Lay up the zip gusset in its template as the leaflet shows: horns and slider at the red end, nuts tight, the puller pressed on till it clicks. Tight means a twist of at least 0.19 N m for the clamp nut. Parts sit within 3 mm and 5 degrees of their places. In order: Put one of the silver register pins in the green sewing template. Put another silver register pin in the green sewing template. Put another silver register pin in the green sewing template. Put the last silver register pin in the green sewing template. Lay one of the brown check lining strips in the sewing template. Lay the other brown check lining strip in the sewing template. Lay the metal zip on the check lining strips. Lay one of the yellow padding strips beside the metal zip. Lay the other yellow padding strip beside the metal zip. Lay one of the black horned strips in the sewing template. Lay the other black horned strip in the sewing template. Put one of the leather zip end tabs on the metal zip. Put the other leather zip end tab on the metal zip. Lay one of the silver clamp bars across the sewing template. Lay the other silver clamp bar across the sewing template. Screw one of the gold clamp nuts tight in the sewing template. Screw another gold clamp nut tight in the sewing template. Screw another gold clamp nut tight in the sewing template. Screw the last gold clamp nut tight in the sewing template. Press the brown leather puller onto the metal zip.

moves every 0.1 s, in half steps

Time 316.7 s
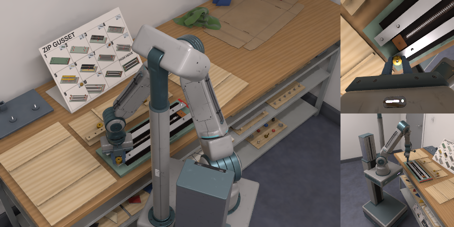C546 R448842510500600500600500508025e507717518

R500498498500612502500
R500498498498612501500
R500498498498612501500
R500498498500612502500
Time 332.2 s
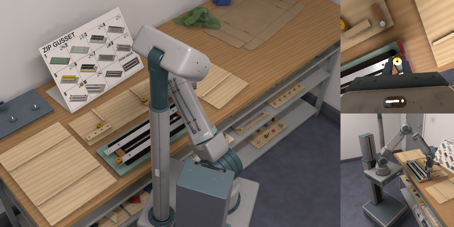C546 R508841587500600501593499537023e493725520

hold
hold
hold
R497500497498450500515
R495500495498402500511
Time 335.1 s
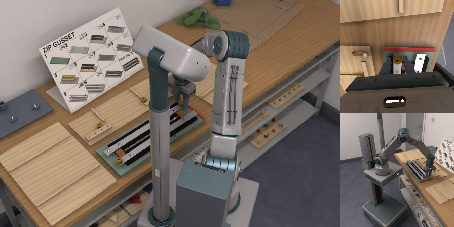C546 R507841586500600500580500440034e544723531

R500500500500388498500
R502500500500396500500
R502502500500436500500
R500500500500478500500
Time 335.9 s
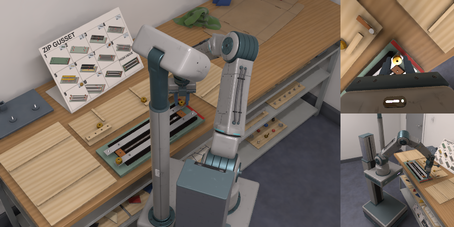C546 R508841586500600500600500494025e549725533

R498500500501612502500
R498500500502612500500
R498498500500612500500
R498498500500612502490
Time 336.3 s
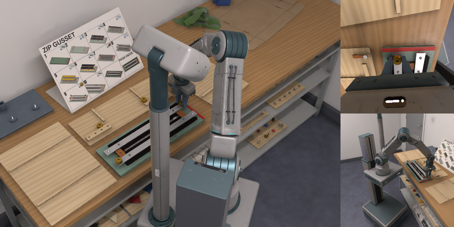C546 R508841586501600500569500428025e541722531

R498498500501612502500
R498498500501612502500
R498498500501612502500
R498498500502612500500
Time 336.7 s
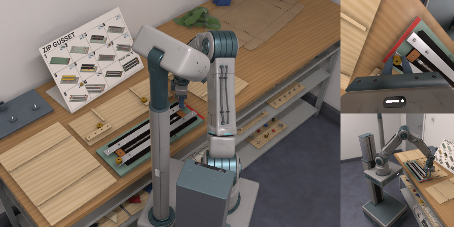C546 R508841586500600499481499402025e533720529

R498498500502612500500
R498498500502612500500
R498498500501612502500
R496498499501612502500
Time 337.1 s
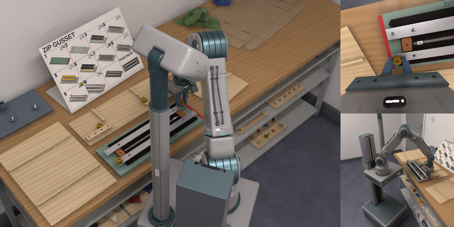C546 R508842586500600500413500450025e525719527

R496498499502612500500
R497498497500612500500
R497498497500612502500e457502489
R497498497501612502500
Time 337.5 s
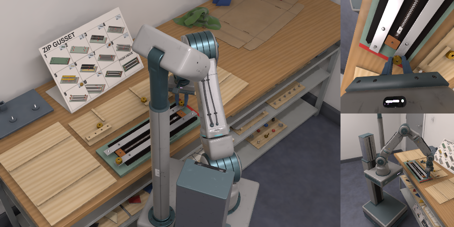C546 R508842586501600500405501532025e517719525

R497498497501612502500
R497500497500612502500
R497500497500612502500
R497500497500612502500
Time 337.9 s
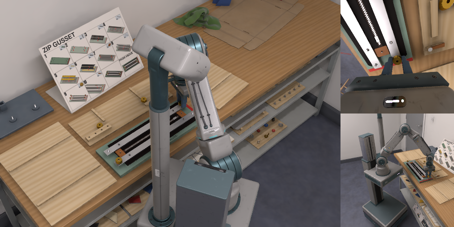C546 R508842586501600500462500593024e509720523

R497500497500612502500
R497500497501612502500
R497500497501612502500
R497500497500612502500
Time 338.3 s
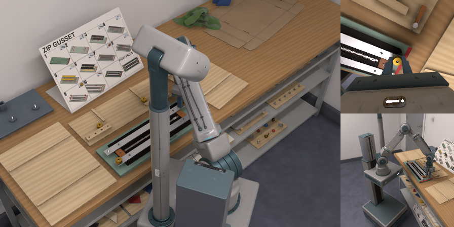C546 R507841586500600501545499589024e501722521

R499500496498612501500
R498500493498604501504
R498500493498564501500
R498500493498522500500
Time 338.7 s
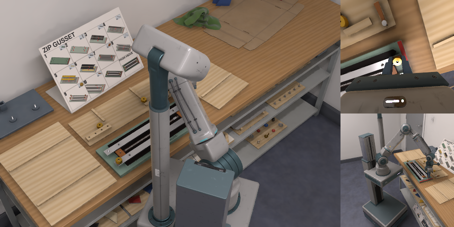C546 R508841587500600501591499542023e493725520

hold
hold
hold
hold
R500500498500500500500
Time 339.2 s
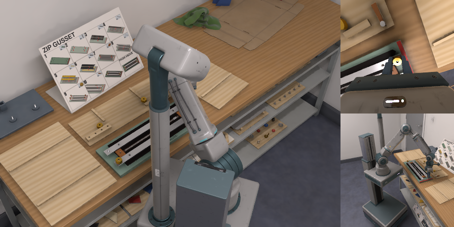C546 R508841587501600501593499538023e493725520

hold
hold
hold
R500500500500500500500
hold
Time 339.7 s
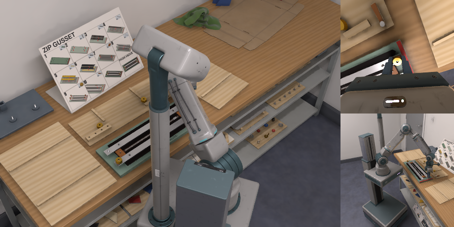C546 R508841587500600501593499537023e493726520

hold
hold
R500500500500500500514
R500500500500500500511
hold
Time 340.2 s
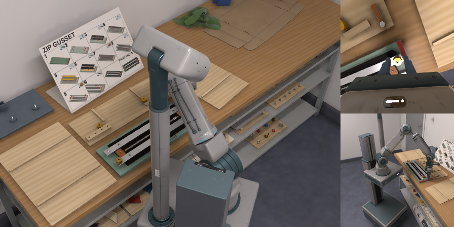C546 R508841587500600501593499537034e493726520

hold
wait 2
R501500496500498500500
R501502494498498501500
R501502496498498501500
